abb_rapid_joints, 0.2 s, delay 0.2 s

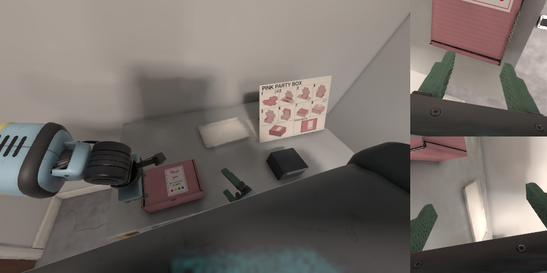R joints 42 55 -102 140 -58 -78 5, 302 -157 925, 94 25 -25, 24 6 97, 110. L joints 115 30 -117 128 72 -69 11, 362 109 961, 22 -1 -98, -98 2 -22, 57. Torso joints 495. Base. Head -17 49. Camera 119 -23 1416, 63 -19 -75, -30 -96 0
T_ROB_R: MoveAbsJ [41.7,55.5,-101.8,139.9,-58.2,-77.7,5.3], vmax, fine, tool0;
T_ROB_R: g_MoveTo 110.0;
T_ROB_L: MoveAbsJ [114.7,30.0,-116.6,128.4,71.6,-69.0,10.6], vmax, fine, tool0;
T_ROB_L: g_MoveTo 56.7;
Set_torso [494.7];
Set_base [0.0,0.0,0.0];
Set_head [-17.2,48.7];

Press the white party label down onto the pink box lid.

T_ROB_R: MoveAbsJ [41.7,55.6,-101.8,139.7,-58.1,-77.5,5.6], vmax, fine, tool0;
T_ROB_L: MoveAbsJ [119.3,42.2,-119.0,133.3,73.6,-68.5,1.9], vmax, fine, tool0;
T_ROB_L: g_MoveTo 110.0;
Set_base [0.0,-0.1,0.0];
Set_head [-17.1,48.7];
